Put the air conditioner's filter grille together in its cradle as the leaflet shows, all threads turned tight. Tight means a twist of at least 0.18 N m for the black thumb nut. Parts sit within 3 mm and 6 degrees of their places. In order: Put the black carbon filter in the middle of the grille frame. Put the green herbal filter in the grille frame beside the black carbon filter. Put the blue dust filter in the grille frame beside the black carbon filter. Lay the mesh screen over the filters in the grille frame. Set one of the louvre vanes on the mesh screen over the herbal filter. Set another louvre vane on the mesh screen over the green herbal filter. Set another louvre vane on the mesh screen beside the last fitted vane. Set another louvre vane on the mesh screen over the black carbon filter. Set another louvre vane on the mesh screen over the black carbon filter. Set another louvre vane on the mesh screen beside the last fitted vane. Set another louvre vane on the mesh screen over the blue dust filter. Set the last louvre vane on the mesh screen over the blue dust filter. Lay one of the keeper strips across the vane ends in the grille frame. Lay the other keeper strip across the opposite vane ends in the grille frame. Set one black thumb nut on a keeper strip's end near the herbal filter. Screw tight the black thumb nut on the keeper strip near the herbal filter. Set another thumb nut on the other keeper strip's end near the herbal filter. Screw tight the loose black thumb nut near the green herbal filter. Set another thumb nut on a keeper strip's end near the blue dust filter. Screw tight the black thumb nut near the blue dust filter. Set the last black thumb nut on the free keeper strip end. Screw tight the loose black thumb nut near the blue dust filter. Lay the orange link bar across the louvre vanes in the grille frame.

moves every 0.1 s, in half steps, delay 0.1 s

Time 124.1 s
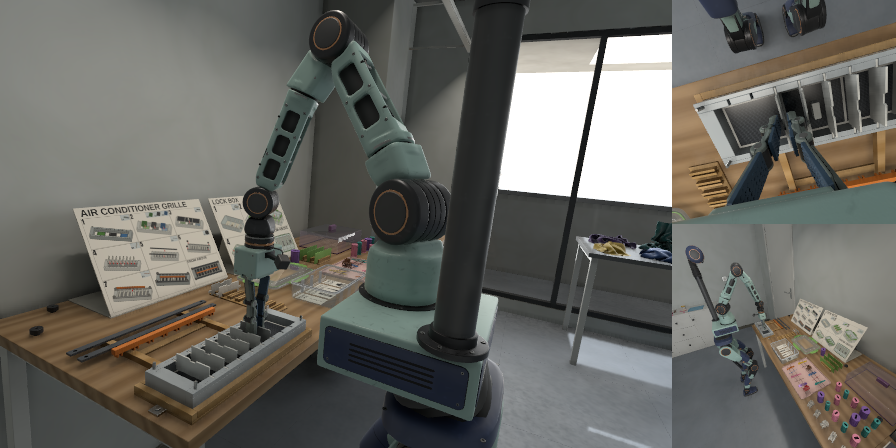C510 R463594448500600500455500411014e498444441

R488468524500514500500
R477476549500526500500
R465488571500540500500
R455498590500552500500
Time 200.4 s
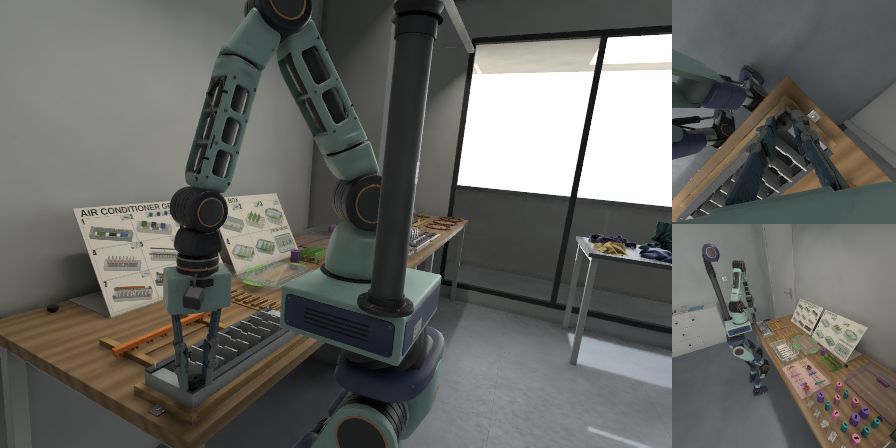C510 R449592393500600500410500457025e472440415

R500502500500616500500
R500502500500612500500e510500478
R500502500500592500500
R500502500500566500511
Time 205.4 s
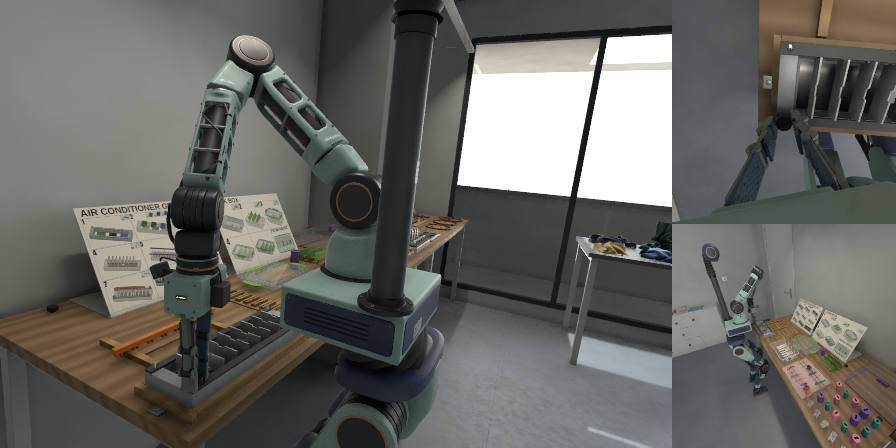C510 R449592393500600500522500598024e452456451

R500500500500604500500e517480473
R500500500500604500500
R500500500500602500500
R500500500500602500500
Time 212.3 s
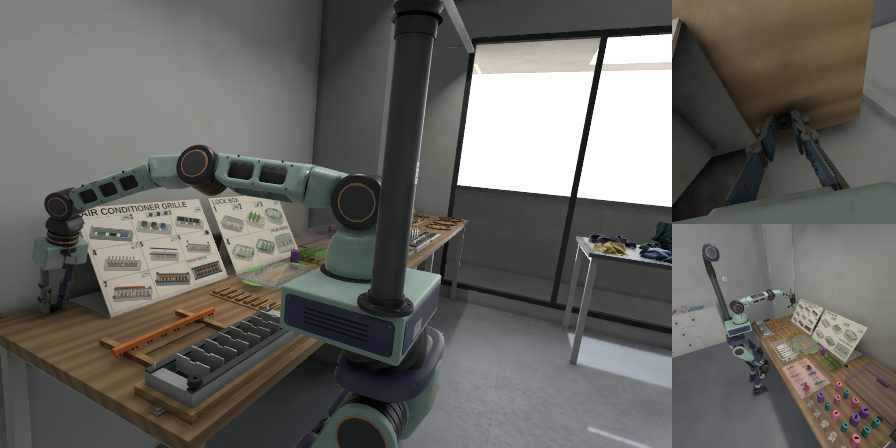C510 R328604474474596513454500411024e429511456

hold
hold
R500486500
R500470500
R502442499
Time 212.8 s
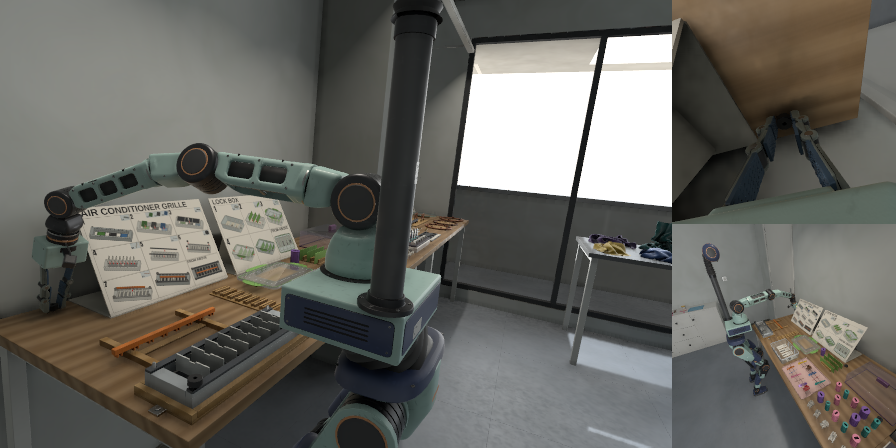C510 R327602474474596513454500411024e429510456

R506426498502496499500e509448511
R519430488504480494500e514440514
R539448473508460488500e519430514
R561472455514436481500
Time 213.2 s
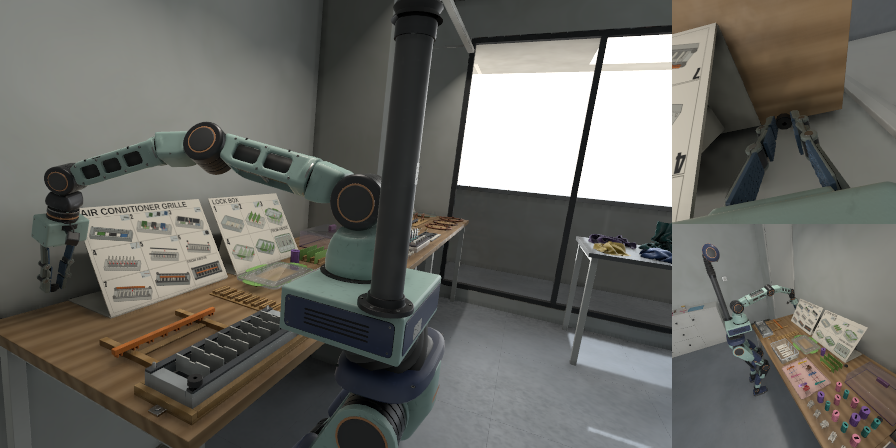C510 R330588473475596513463503407024e431499458

R582492442517416473500
R596500434516402472500
R599500431514396470500
R600500433511394469500e526460515
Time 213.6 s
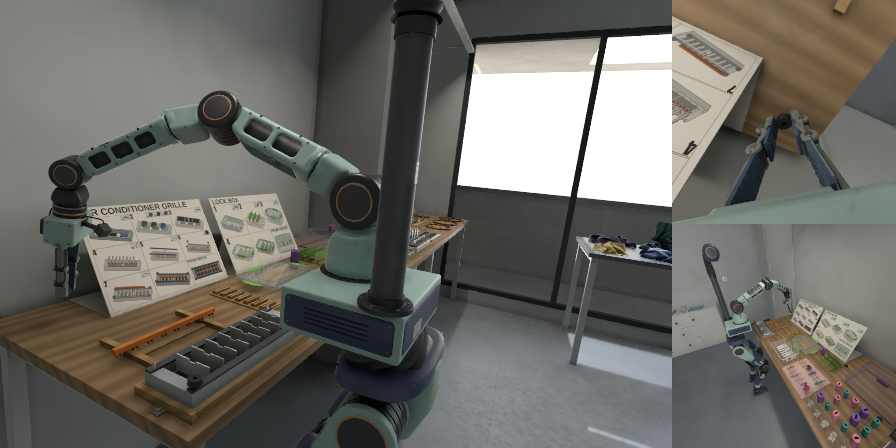C510 R348586460484598512528516405024e438482460

R601502430509394470500e521470515
R601502430505394470500e520476516
R599502431501394471500e516482513
R601502430499390470500e514488514
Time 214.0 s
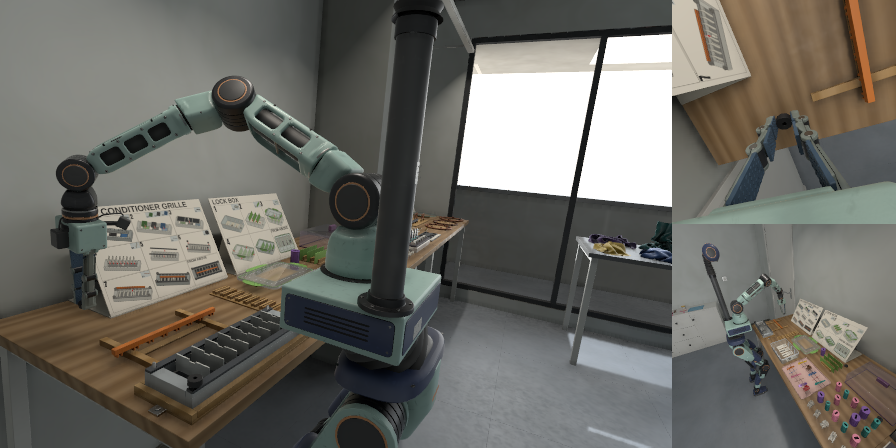C510 R370586444497599510590507456024e443473463

R601502430495392472500e511494515
R600500428491392473500e507500517
R598502429487394475500e504506516
R599502431485394474500e500514515
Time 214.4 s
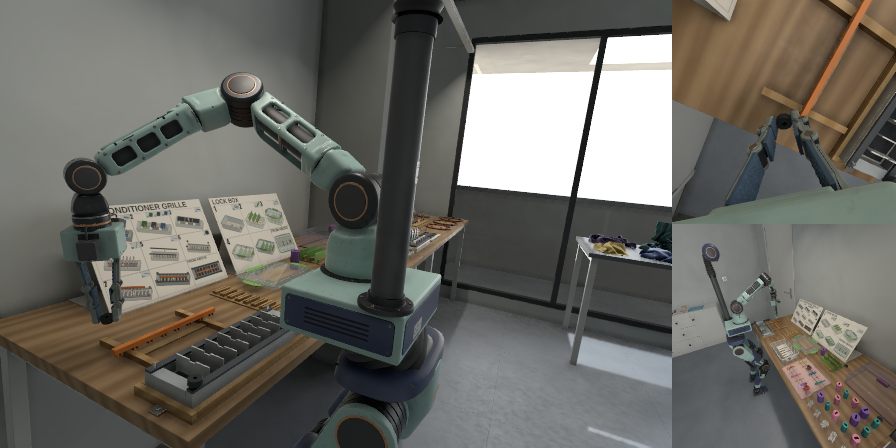C510 R392586429509599508592489536024e446470466

R599500431483396475500e495520513
R597500432478398474500
R597502432475400476500
R584502441476412480500
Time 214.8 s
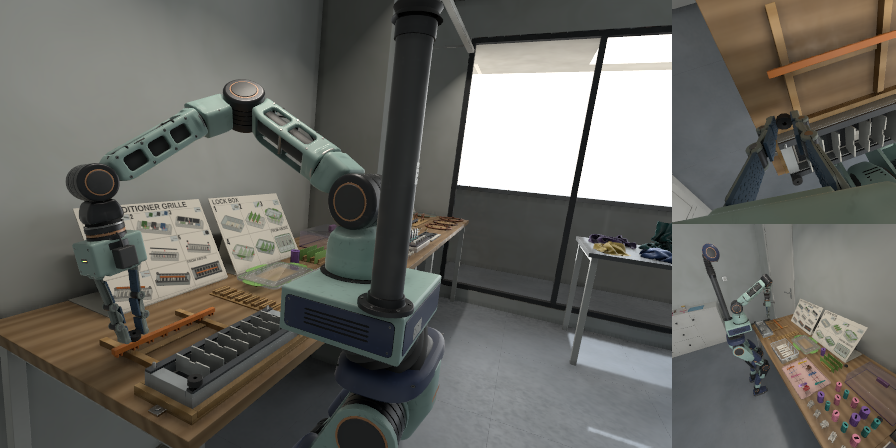C510 R413586414522597506536486592024e446473468

R565502453480430484500
R540508471485452489500
R518514486489470494500
R505512496494486496500
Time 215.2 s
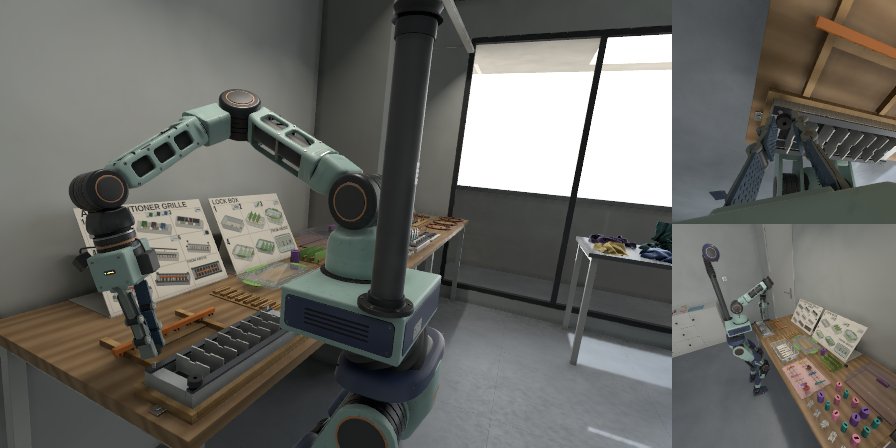C510 R425587405528596505489498599024e443478469

hold
R500500500
hold
hold
R499504498
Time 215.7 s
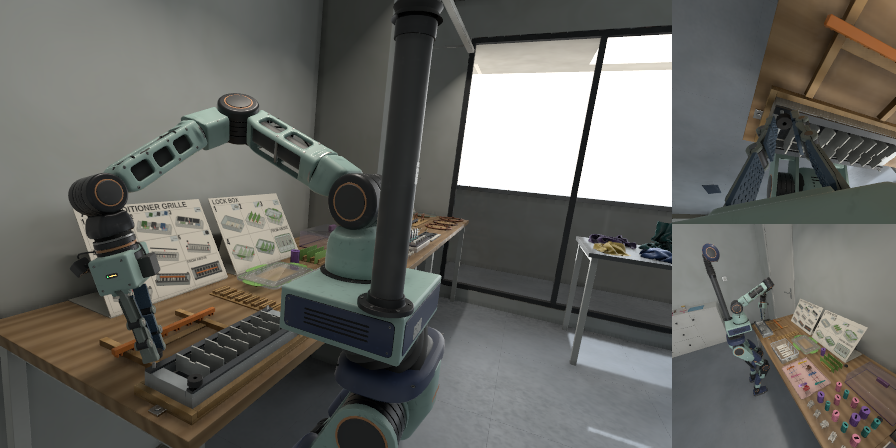C510 R425588405529595504485500599024e443480470

R501508497
R501512497502500499500e493512499
R502512499
R500500500500500500500
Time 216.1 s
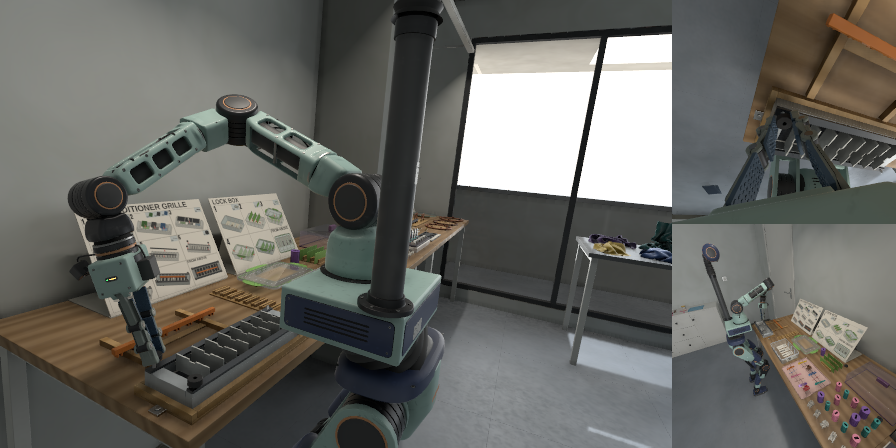C510 R425589404530595505486499599024e442482469

hold
hold
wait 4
R502504499
R502508499
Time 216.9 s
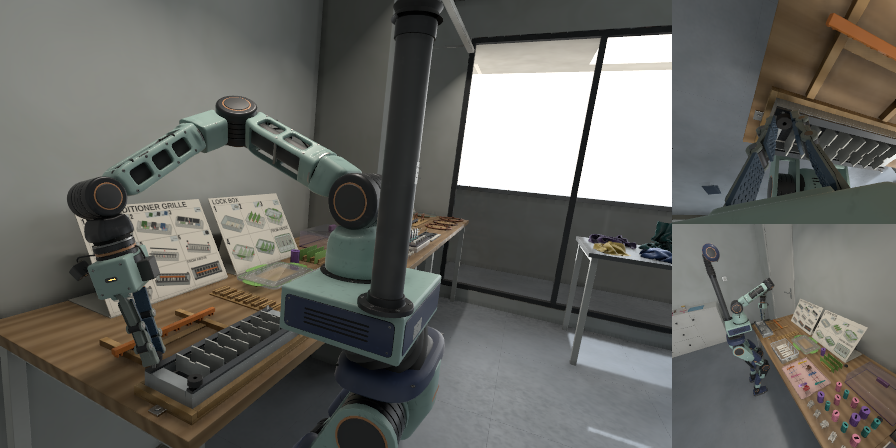C510 R425589404530595505486499599024e442482469

R502512499
R500500500
hold
hold
hold
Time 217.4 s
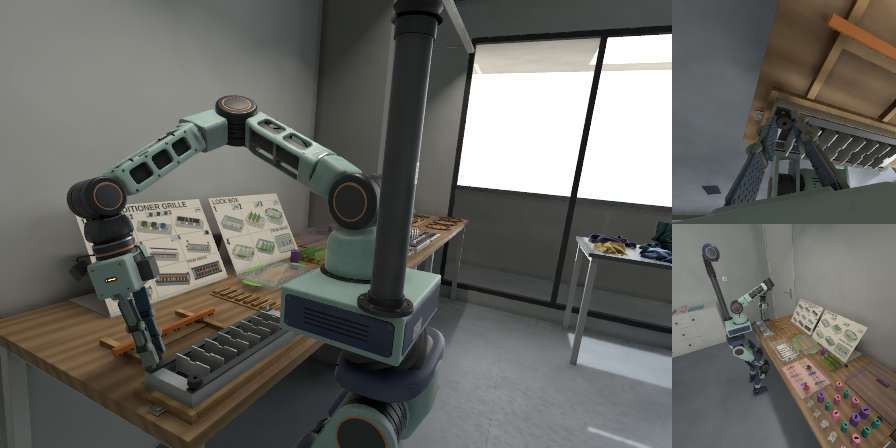C510 R425589404530595505486499599024e442482469

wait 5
R499504498
R499508498
R500512500
R500500500
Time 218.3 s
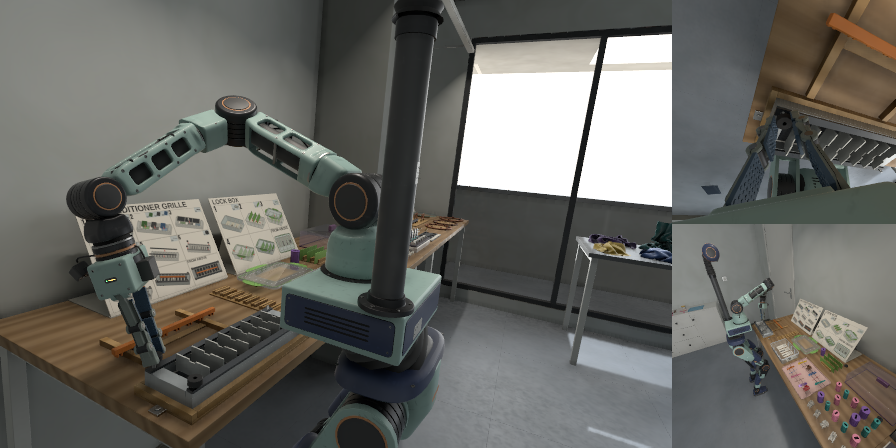C510 R425589404530595505486499599024e442482469

hold
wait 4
R500502500
R500506500
R500510500499500498500
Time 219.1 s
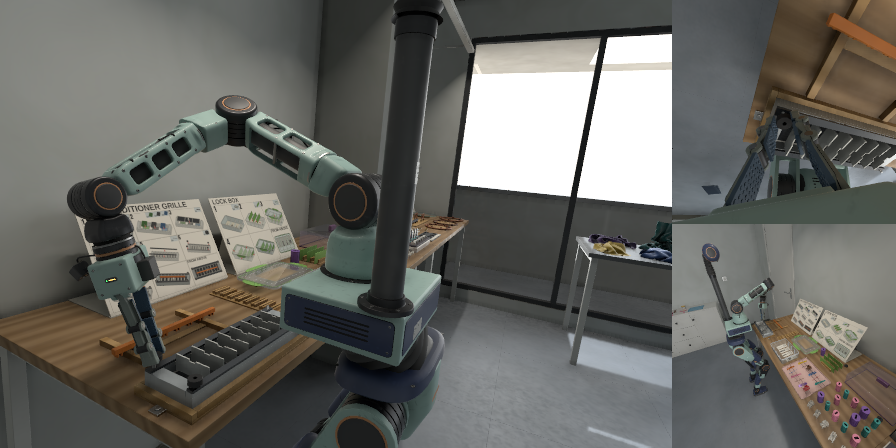C510 R425589404530595505486499599024e442482469

R500514500
R500500500500500500500
hold
hold
